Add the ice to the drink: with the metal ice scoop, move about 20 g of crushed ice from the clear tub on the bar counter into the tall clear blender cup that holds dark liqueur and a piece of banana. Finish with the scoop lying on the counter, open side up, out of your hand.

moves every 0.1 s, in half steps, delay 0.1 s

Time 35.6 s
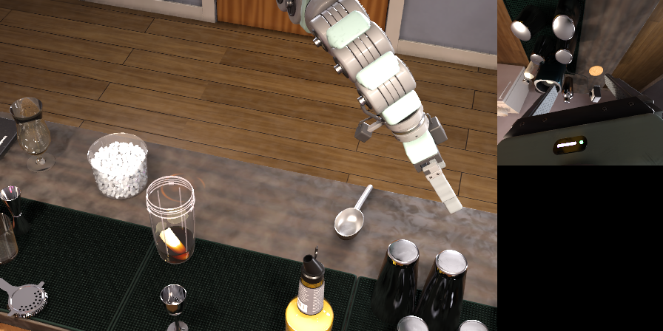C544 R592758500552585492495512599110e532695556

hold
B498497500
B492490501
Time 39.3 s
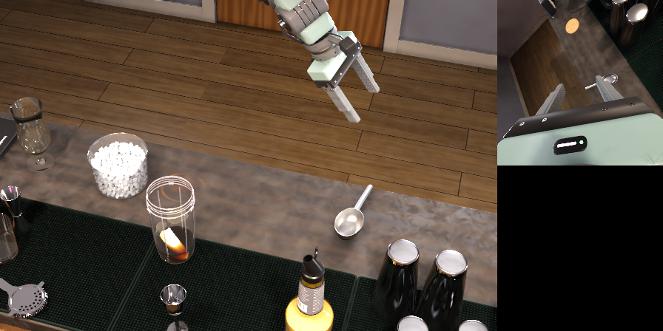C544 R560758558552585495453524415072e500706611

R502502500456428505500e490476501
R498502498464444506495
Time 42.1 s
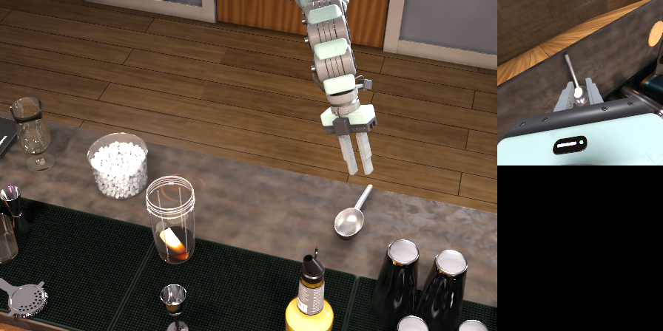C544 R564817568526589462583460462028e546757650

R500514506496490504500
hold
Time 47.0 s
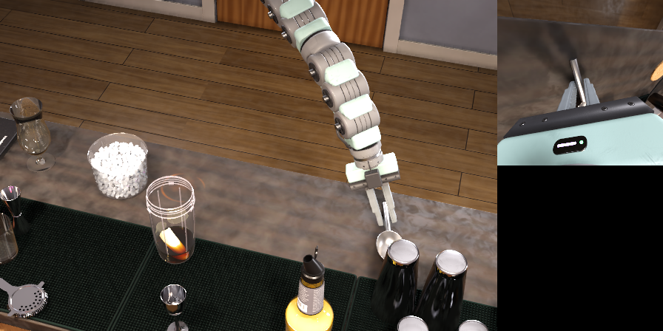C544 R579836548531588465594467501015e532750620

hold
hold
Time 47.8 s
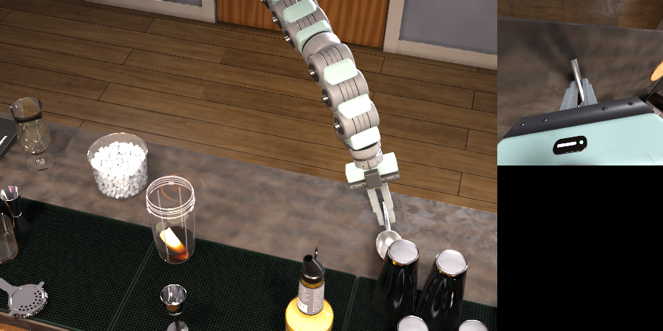C544 R579836548531588465594467501014e534755623

R500502500500500500500e509518507
Re507516508
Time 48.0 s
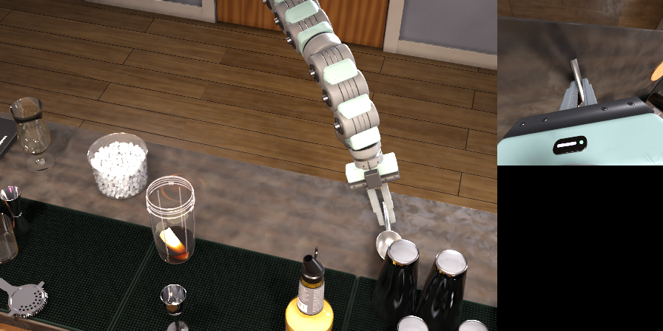C544 R579836548531589466594467501014e535757623

hold
Re506510504
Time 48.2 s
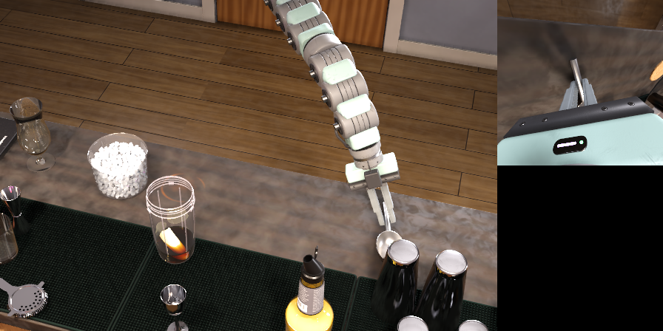C544 R579836548531588465594467501014e536759624

hold
hold
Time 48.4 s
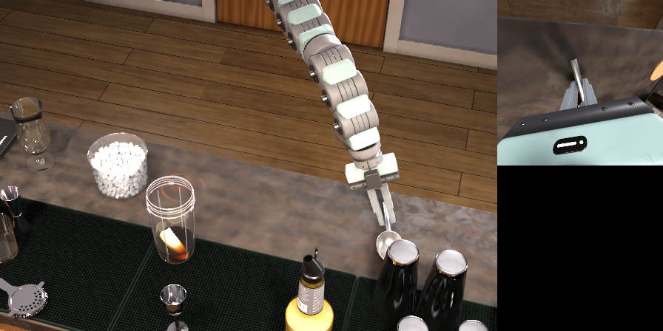C544 R579836548532588465594467501014e536760624

Re502504502
hold
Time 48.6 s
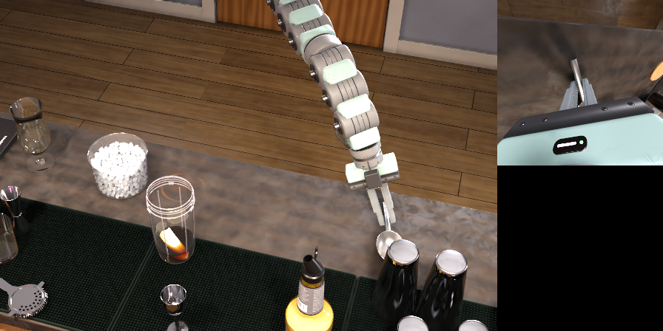C544 R579836548532588465594467501014e537760625

hold
hold
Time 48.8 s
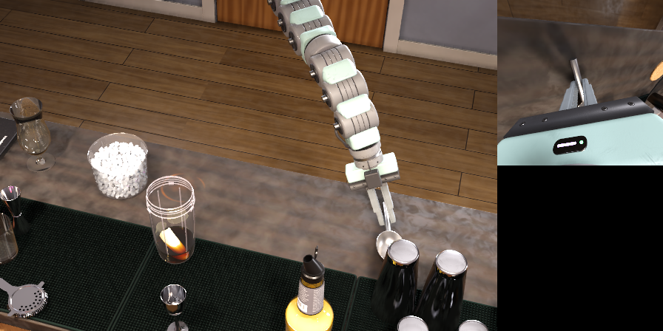C544 R579836548531588465594467501014e537761625

hold
hold
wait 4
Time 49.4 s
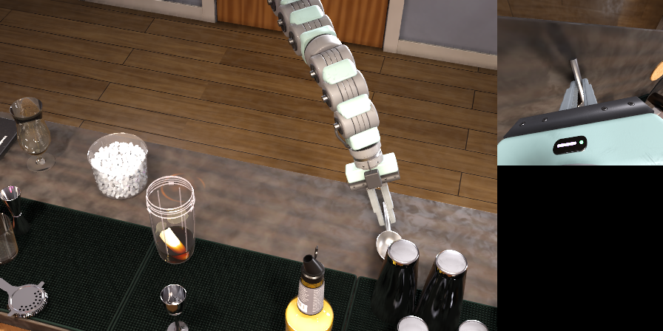C544 R579836548531588465594467501014e537761625

Re510494501
hold
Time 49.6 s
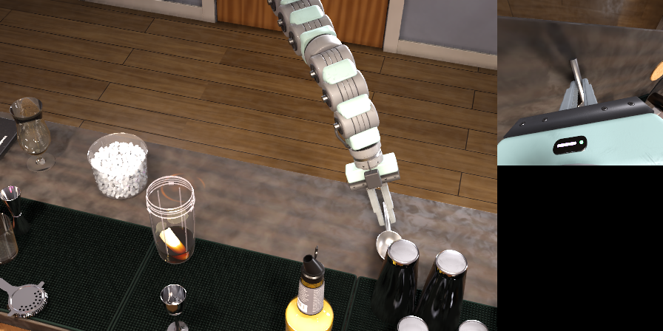C544 R579836548531588465594467501014e537761625

R502500502e514482501
Re516478499
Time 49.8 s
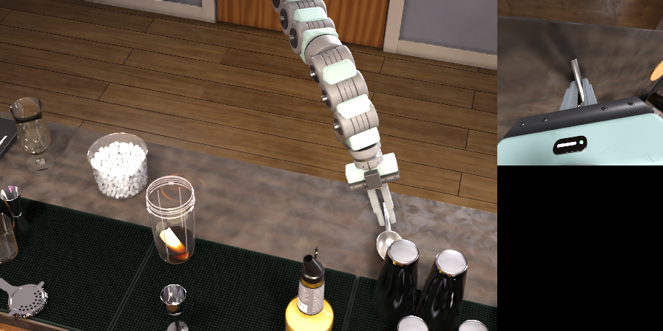C544 R579836548532588465594467501014e537761625

hold
Re510486503
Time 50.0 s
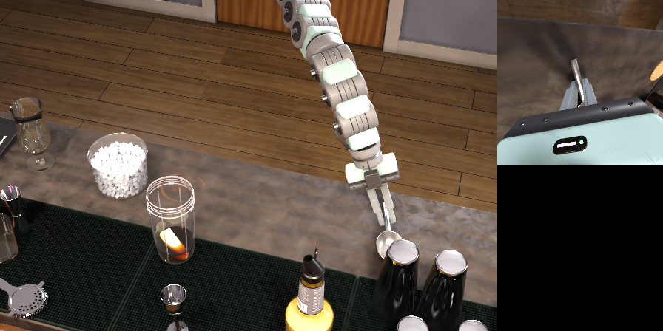C544 R579836548532588465594467501014e538759625

R500498502
R494492502500504498500e498494506
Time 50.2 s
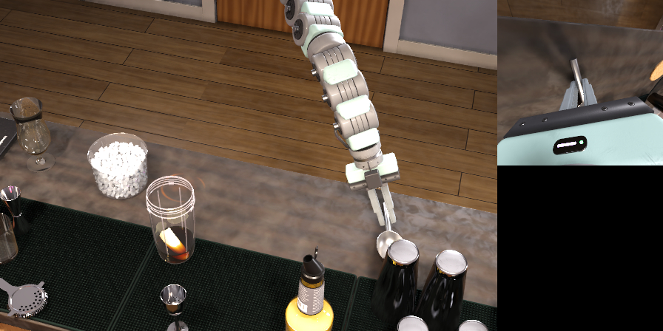C544 R579836548532588466594467501014e539758625

R484482503502510496500
R472466506501518492500
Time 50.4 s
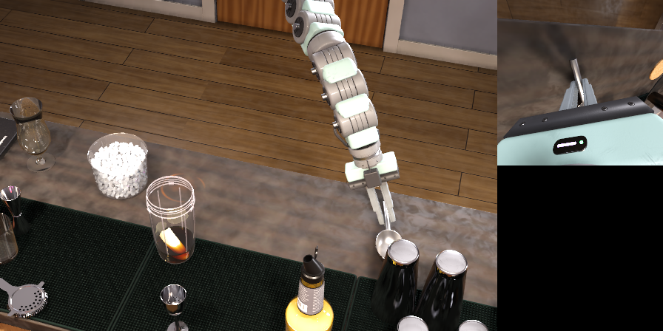C544 R578835549532588465594466499014e540757626

R465454510503524486500
R457458515505528484500
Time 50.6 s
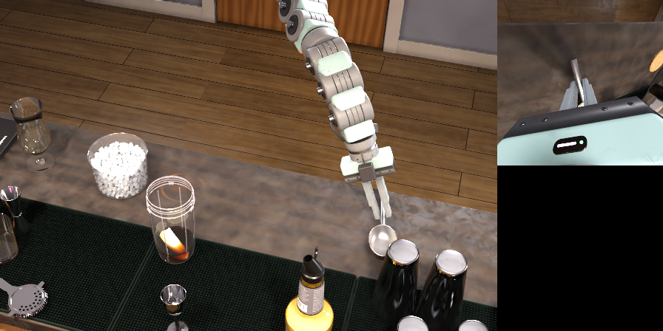C544 R575830549532587463593463492014e536758628

R451462511505530482500
R449470514507532479500
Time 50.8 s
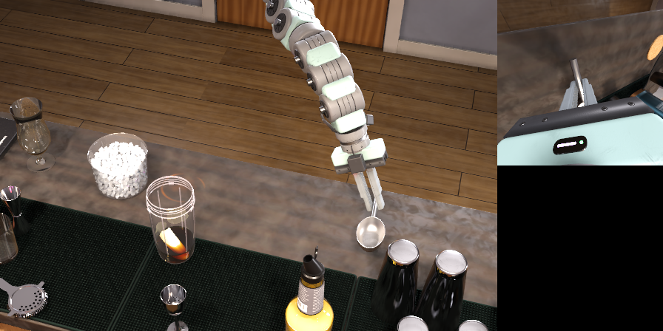C544 R571826551532586461589458481014e528760630

R445474510507532479500
R447476512507532479500
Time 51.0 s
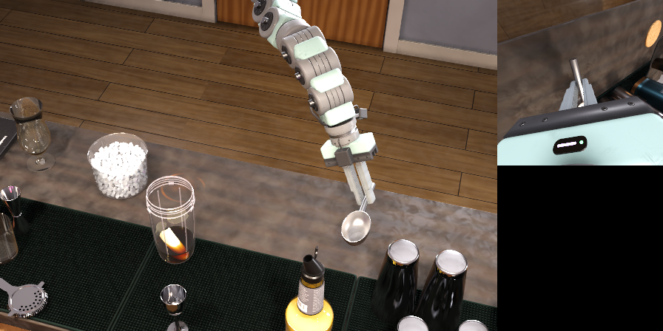C544 R565822552534585459583453470014e521761633

R447476510505532482500
R443476510505532482500
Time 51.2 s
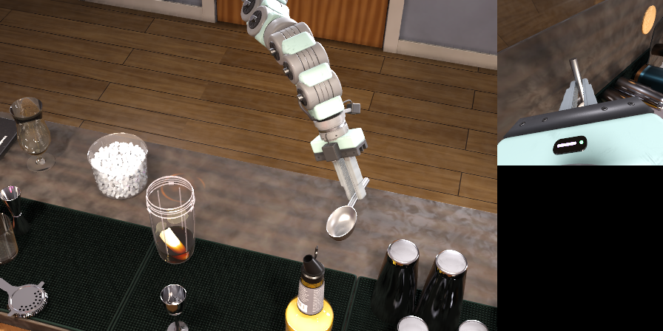C544 R560820553534583456575448460014e514762635

R440478508507532481500
R440474506507532479500e437494520
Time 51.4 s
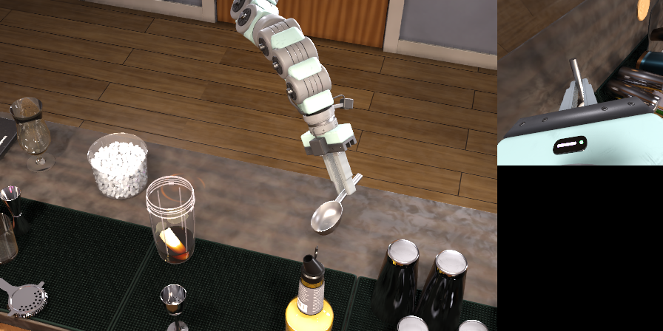C544 R554817554534582454567444451014e507763638

R440476506507532479500
R436474506505532482500
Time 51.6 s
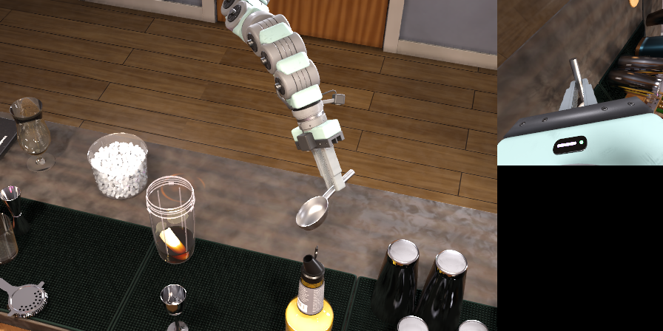C544 R547814555534581452556441442014e501763640

R438472504505532482500
R434472503505534482500
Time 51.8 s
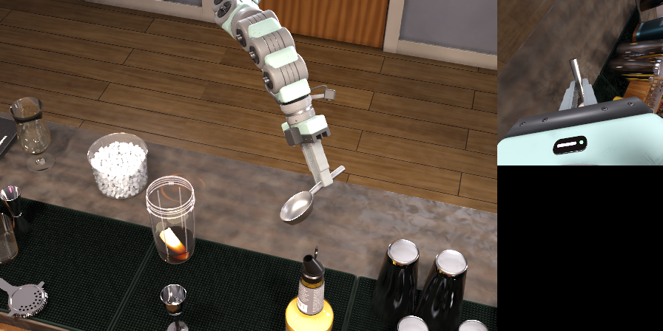C544 R541812555534579449545439435014e495762642

R432472503505532482500
R430474505505532482500
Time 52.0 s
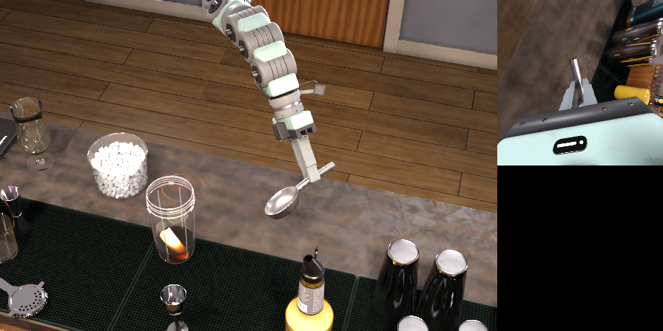C544 R534808556532578446532438429014e489761644

R428474505505532482500
R430472503505532484500
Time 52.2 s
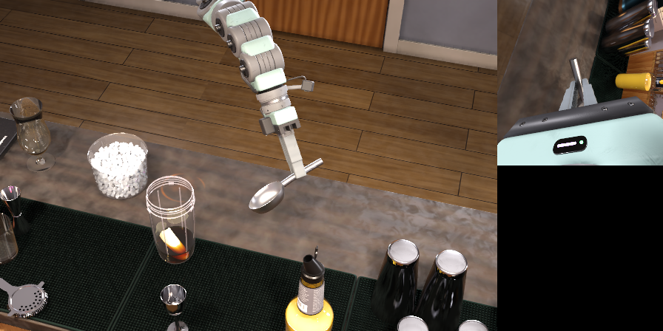C544 R527806556531577444519437424014e484761646

R428472503505532484500e455482519
R426474503505532482500
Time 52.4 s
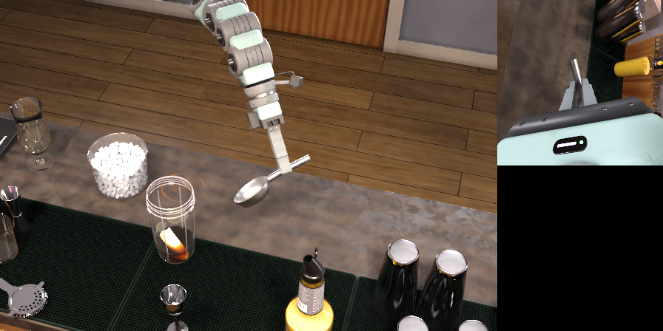C544 R519803556529576442506438422014e479760649

R422474505505532482500
R420472505505532482500
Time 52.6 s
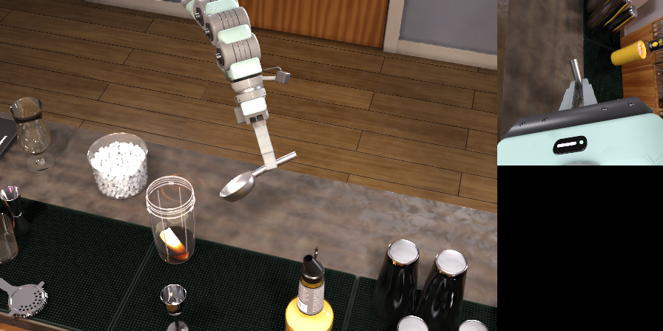C544 R511800557527576440493440421014e474758651

R420472505505532482500
R418474506505532482500
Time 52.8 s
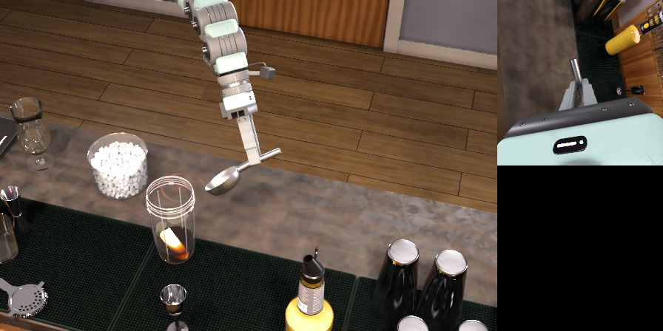C544 R503797557524575439479442421014e470756653

R416474506505532484500
R414474506505532484500e459478517
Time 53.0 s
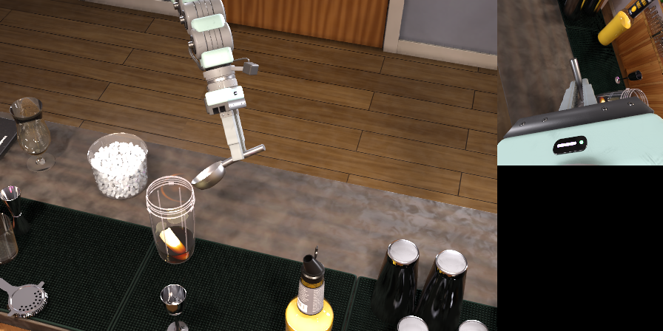C544 R494794558522575437466446423014e465755655

R414474508505532484500e461476515
R412474510505532482500
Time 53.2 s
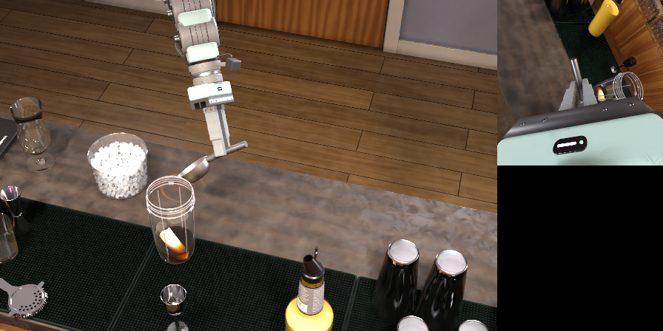C544 R485792558519575436454450427014e461753657

R410474510505532482500
R407478512505532484500
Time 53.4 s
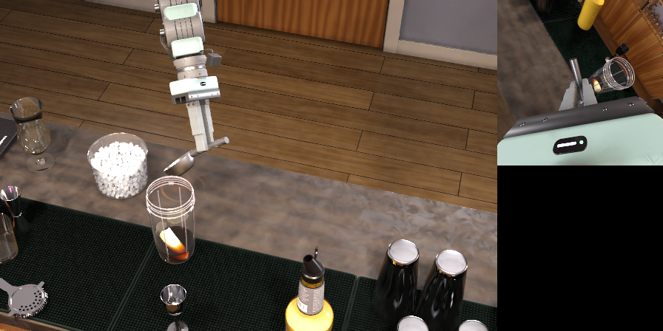C544 R475789559517575436442455432014e457751659

R405482513505532484500
R405486515505534484500e470496508
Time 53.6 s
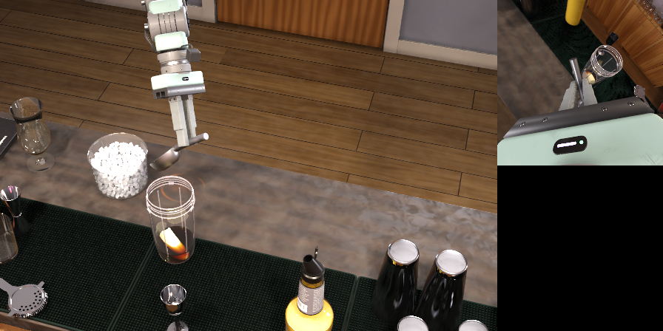C544 R465786561514575435432460439014e453749660

R405488517505534484500
R409492516505530484500
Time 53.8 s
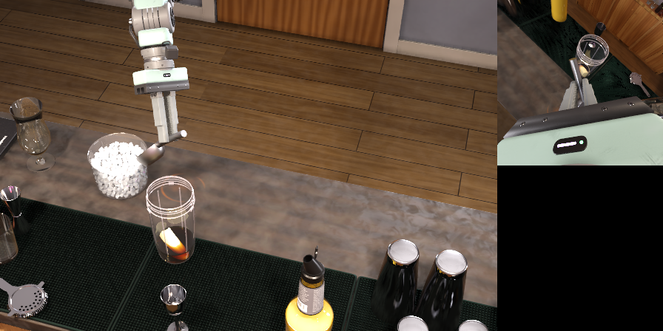C544 R455785562511575435423465447014e449749661

R413496516505528486500
R435498514503522490500
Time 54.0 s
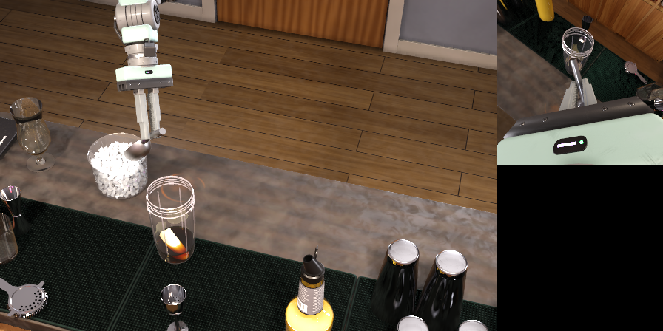C544 R446784564509576436415472455014e446748662

R457500511502516494500
R476500506502508496500
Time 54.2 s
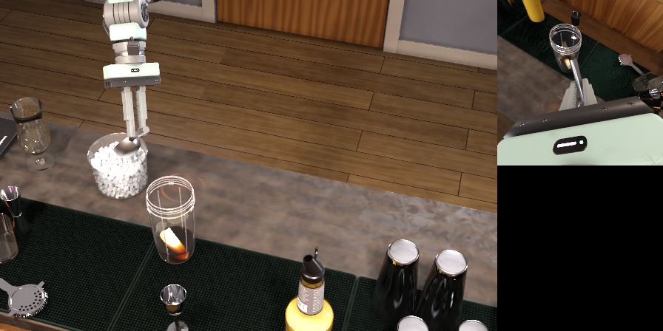C544 R440784565507577436411475461014e444747663

hold
hold
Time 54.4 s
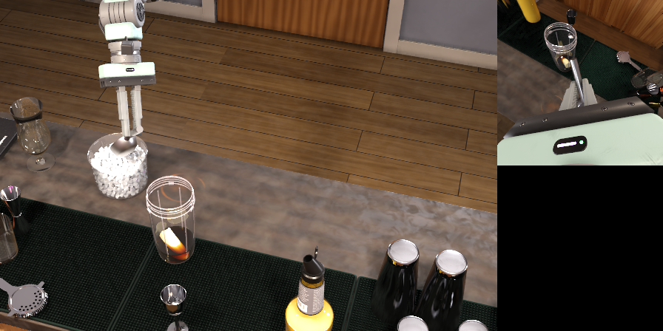C544 R438784565506577436410477463014e443747663

hold
hold
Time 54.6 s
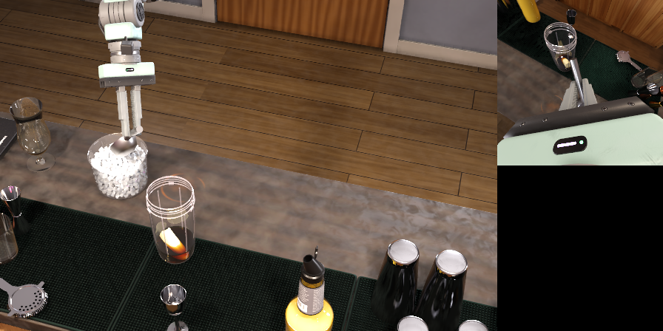C544 R438784565506577436410477463014e443746663

R496504502494500496500
R493510509487502493500
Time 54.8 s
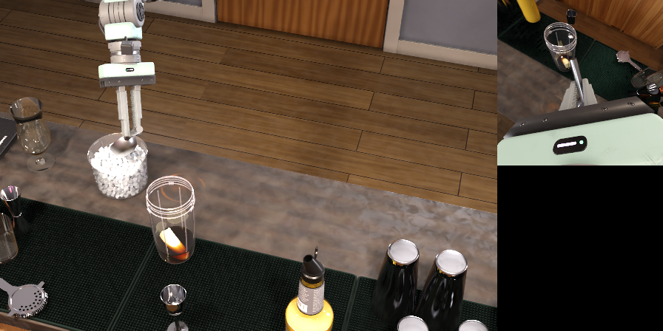C544 R438784565507577436410477463014e443746663

R489520517481502487500
R487524521475500484500
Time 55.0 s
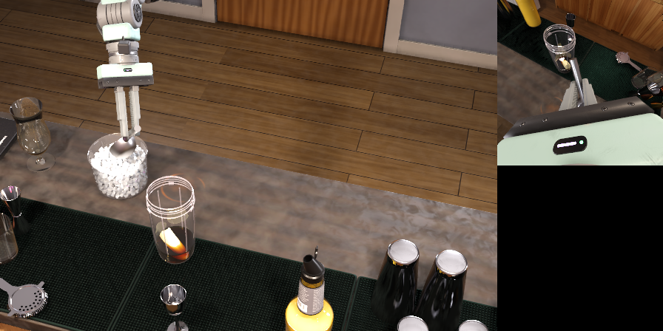C544 R437786566508573432409478465014e442749666

R485526521475500482500
R485528519479502485500
